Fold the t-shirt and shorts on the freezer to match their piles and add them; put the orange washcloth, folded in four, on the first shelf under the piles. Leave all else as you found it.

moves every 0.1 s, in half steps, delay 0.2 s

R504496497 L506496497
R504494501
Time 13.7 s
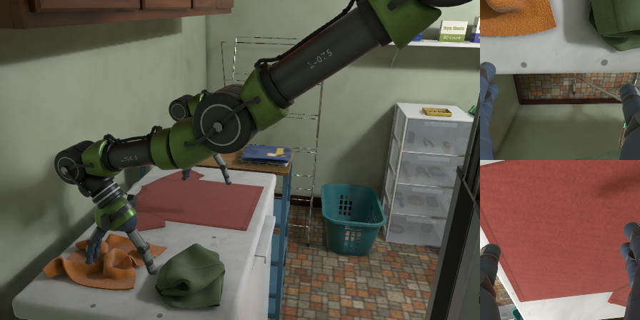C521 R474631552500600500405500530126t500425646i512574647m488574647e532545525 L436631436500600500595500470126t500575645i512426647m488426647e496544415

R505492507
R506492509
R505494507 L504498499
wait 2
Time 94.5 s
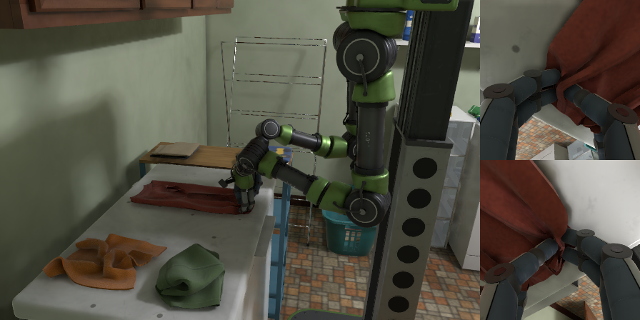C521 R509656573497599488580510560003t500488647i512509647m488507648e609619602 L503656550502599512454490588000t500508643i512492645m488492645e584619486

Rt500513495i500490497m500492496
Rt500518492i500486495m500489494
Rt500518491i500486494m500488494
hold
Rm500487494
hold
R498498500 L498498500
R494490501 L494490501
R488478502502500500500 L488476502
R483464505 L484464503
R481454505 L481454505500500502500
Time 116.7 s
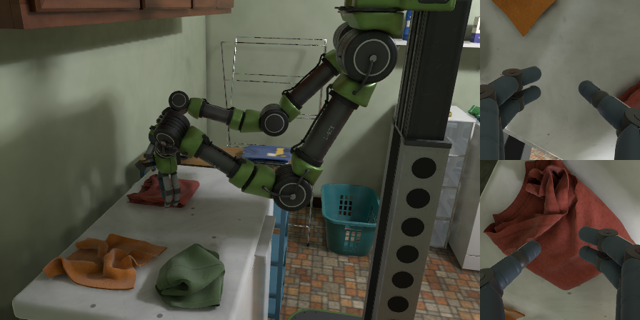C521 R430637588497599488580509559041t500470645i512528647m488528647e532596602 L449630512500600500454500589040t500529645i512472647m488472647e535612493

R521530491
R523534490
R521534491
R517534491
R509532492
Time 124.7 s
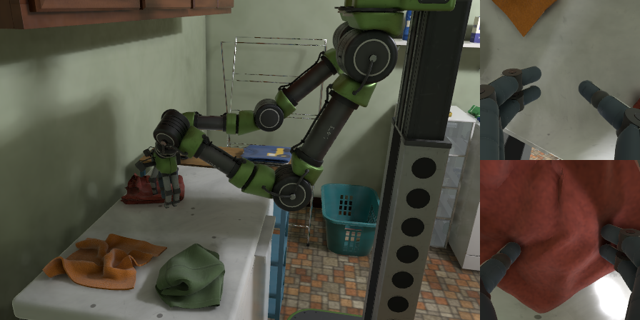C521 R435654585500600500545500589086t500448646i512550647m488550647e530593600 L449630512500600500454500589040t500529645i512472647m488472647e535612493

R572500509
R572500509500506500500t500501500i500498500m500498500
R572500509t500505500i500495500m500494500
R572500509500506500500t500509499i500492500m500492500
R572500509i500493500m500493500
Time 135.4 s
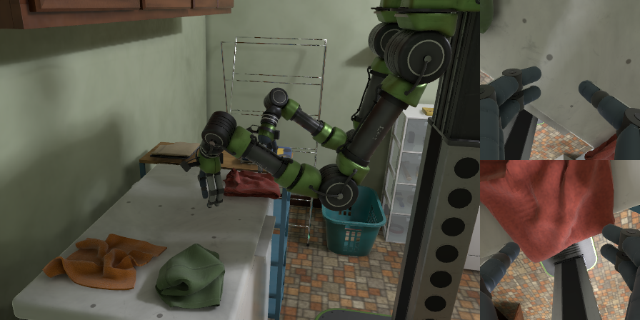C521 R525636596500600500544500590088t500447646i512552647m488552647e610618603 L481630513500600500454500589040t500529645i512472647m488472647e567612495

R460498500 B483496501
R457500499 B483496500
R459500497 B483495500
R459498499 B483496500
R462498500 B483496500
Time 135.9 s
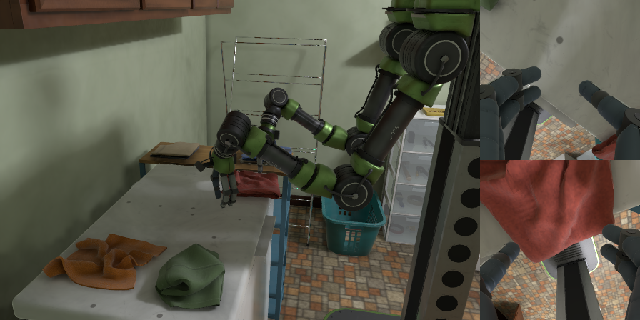C521 R525636596500600500544500590088t500447646i512552647m488552647e611616604 L490630513500600500454500589040t500529645i512472647m488472647e576612495

R464498500 B483496500
R463498498 B484496500
R463498498 B485496500
R464498500 B485496500
R465500500 B485496500
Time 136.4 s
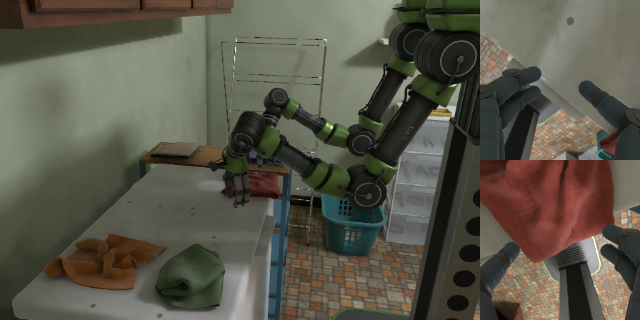C521 R525635596500600500544500590088t500447646i512552647m488552647e612614605 L499630514500600500454500589040t500529645i512472647m488472647e585612495

R467498499 B486497500
R469498499 B487497500
R469498499 B487497501
R473500498 B488497501
R476498500 B489497500
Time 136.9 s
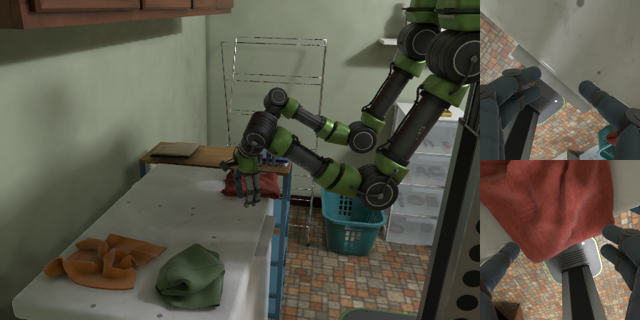C521 R525636596500600500544500590088t500447646i512552647m488552647e613611606 L506630514500600500454500589040t500529645i512472647m488472647e592612496

R478498500 B490497500
R478498500 B491498500
R480498499 B491498500
R484498499 B492498500
R486498500 B493498500
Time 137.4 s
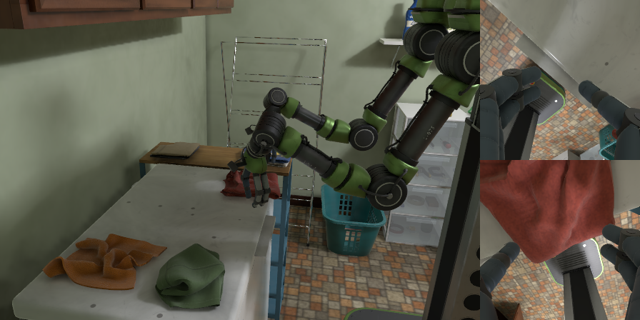C521 R524636596500600500544500590088t500447646i512552647m488552647e613609606 L512630514500600500454500589040t500529645i512472647m488472647e598612496

R488498500 B495499500
R488500500 B495499500
R492500499 B496499500
R494498501 B497499500
R498498500
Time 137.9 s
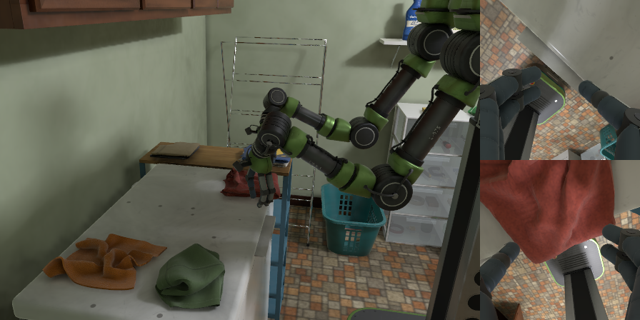C521 R524636596500600500544500590088t500447646i512552647m488552647e614607606 L514630514500600500454500589040t500529645i512472647m488472647e601612496

hold
hold
hold
hold
hold
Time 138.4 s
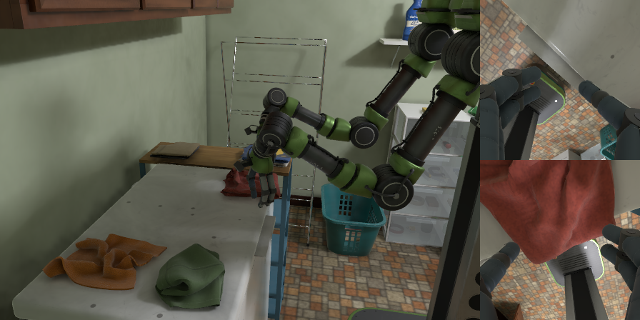C521 R524636596500600500544500590088t500447646i512552647m488552647e614607606 L515630514500600500454500589040t500529645i512472647m488472647e601612496

hold
L502496500
L502492500
R502500500e500488500 L502488500e498488500
Re502482500 L502482502e498480500
Re504476499 L502476502e498472500
Re506474499 L502470502e498470500
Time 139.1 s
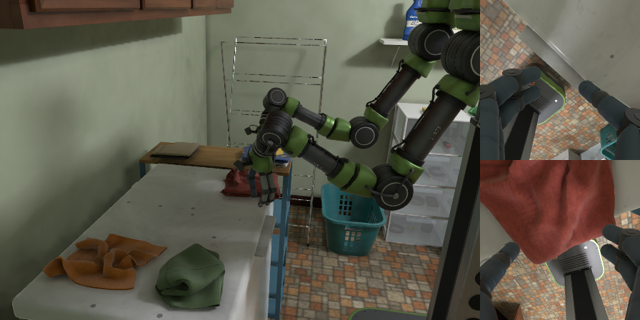C521 R524636596500600500544500590088t500447646i512552647m488552647e614606606 L515629514500600500454500589040t500529645i512472647m488472647e601610496

Re506470499 L502466500e498464500
Re506464501 L502460500e498460500
Re506460501 L502456500e498456500
Re506458501 L502454500e498452500
R502500502e506454499 L502450500e498450500
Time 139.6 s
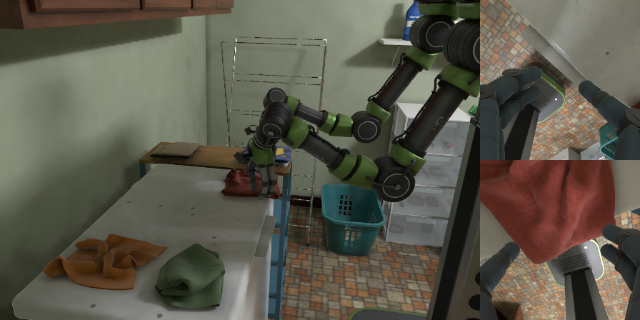C521 R524636596500600500544500590088t500447646i512552647m488552647e616599606 L515622514500600500454500589040t500529645i512472647m488472647e601603496

Re506452499 L502448500e498448500
Re504450499 L502444502e496446501
R502500500e504450499 L502444502e496446501
Re502450500 L502444502e496446501
Re502450500 L504444499e496448501
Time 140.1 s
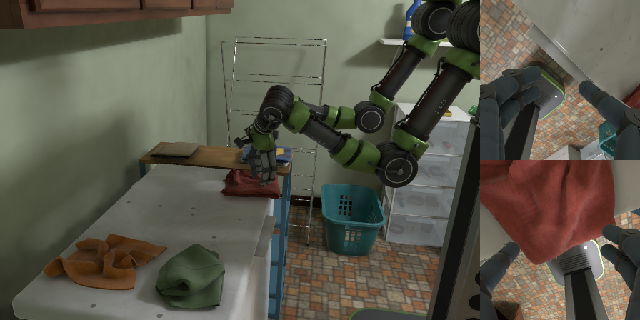C521 R524636596500600500544500590088t500447646i512552647m488552647e618589606 L515611514500600500454500589040t500529645i512472647m488472647e601591496

Re500450500 L504444499e496448501
Re498448500 L502444500e496448501
Re498448500 L502446500e496448501
Re496448501 L502450500e498448500
Re494446501 L502454500e500450500
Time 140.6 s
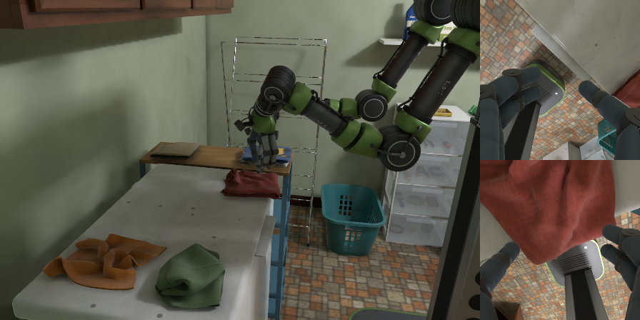C521 R524636596500600500544500590088t500447646i512552647m488552647e618578606 L515599514500600500454500589040t500529645i512472647m488472647e600580496

Re492446501 L502458502e500450500
R502496500e492452501 L502462502e500456500
Re492460501 L504466501e498462500
Re492468501 L504470499e498470500
L502476500e496476501
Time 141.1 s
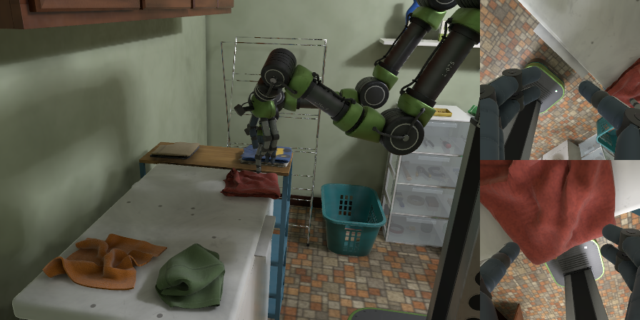C521 R524636596500600500544500590088t500447646i512552647m488552647e617568606 L515590514500600500454500589040t500529645i512472647m488472647e601570496

L502482500e496482501
L502488500e496488501
hold
hold
hold
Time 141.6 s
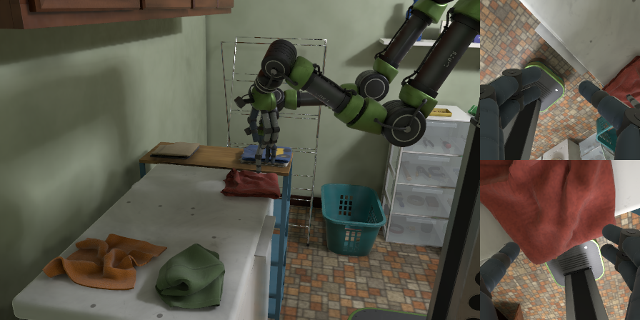C521 R524636596500600500544500590088t500447646i512552647m488552647e617564606 L515586514500600500454500589040t500529645i512472647m488472647e601567496

R506496501504494499500t500505500i500494500m500494500
R510496498510488500500t500511500i500488500m500488500
R516496497516478499500
R519498495520472501500t500511500i500488500m500489500
R519498495524468500500t500501500i500498500m500498500
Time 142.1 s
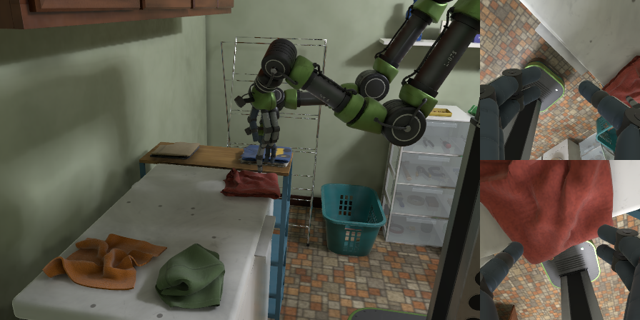C521 R525636596500600505538496592071t500455646i512543647m488543647e617564605 L515585514500600500454500589040t500529645i512472647m488472647e601567496

R521498495524468500500t500507499i500494500m500494500
R521498495524468498500t500501500i500499500m500499500
R521496495524466498500t500507499i500495499m500495499 L502498502
R521498495526466498500t500502500i500498500m500498500
R521498495526466500500t500506499i500495499m500495499
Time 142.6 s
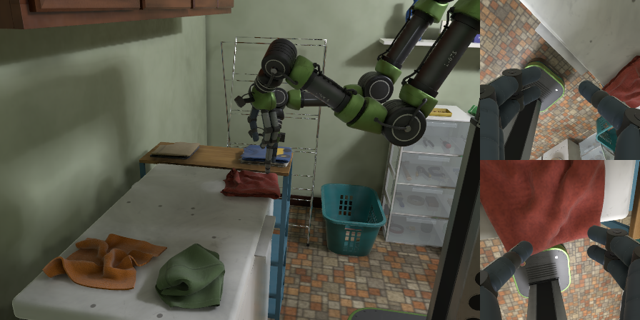C521 R529635595497597522515479597058t500462646i512537647m488537647e619565602 L515585514500600500454500589040t500529645i512472647m488472647e601567496

R521498495524468500500t500499500i500500501m500500501
R522498496524468500500t500499500i500501500m500501500
R522498496524468500500
R522498496526466500500
R524500496526466498500
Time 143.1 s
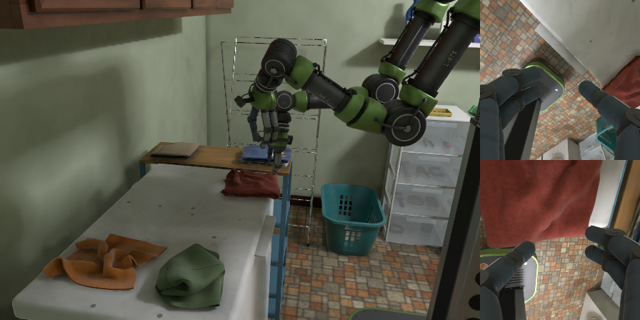C521 R533635594488591540489459590055t500464645i512535647m488535647e623567599 L515585514500600500454500589040t500529645i512472647m488472647e601567496

R522498496524466498500
R524500496524468500500
R524502496523468502500
R524508496520466509500
R522512498516464512500
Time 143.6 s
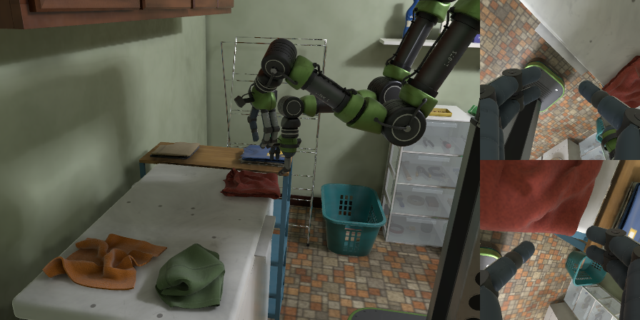C521 R537635594478583551469444577055t500464645i512536646m488536646e629569596 L515585514500600500454500589040t500529645i512472647m488472647e601567496

R522516500515464516500
R522516500513464516500
R522518498513464516500
R522516498513464516500
R522518500513464516500
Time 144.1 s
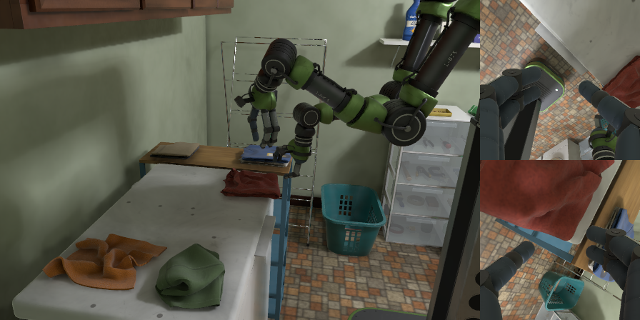C521 R541639593453573550456431558055t500464645i512536646m488536646e641573598 L515585514500600500454500589040t500529645i512472647m488472647e601567496

R522518500513464518500
R522518500513464518500
R522516500513464518500
R520516501513464516500
R520516501513464516500
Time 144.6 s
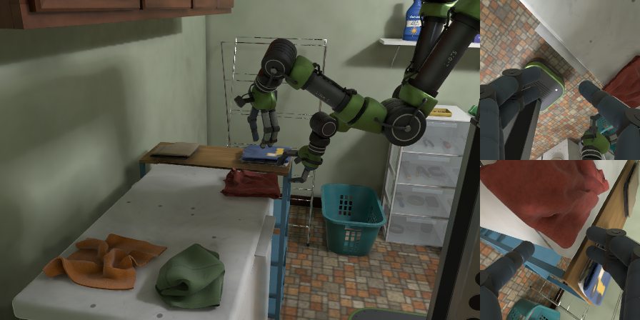C521 R545642593434562542453422540055t500464645i512536646m488536646e654575601 L515585514500600500454500589040t500529645i512472647m488472647e601567496

R520518501515464516500
R522518500513464516500
R523518502513464516500
R521520503513464518500
R513534504511464518500
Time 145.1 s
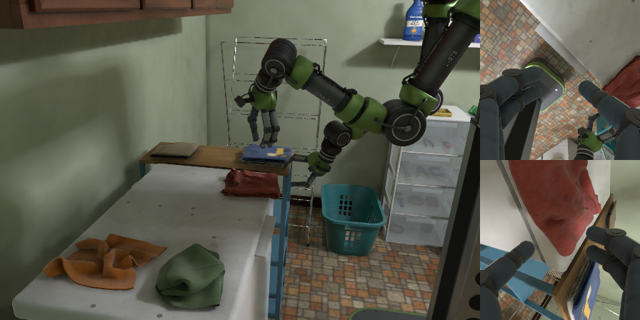C521 R548646593417549527454413519055t500464645i512536646m488536646e665575604 L515585514500600500454500589040t500529645i512472647m488472647e601567496

R507548503509466521500
R501552504505472519500
R501546504503478516500
R500528502
hold
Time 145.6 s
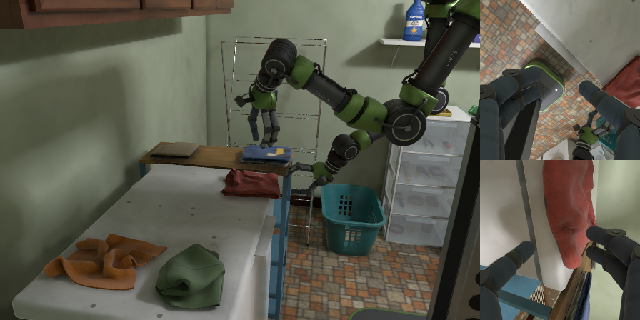C521 R549655593407536509464407504055t500464645i512536646m488536646e668575604 L515585514500600500454500589040t500529645i512472647m488472647e601567496

R502502500
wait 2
R498498500
R494500501
R488500502
R488500502
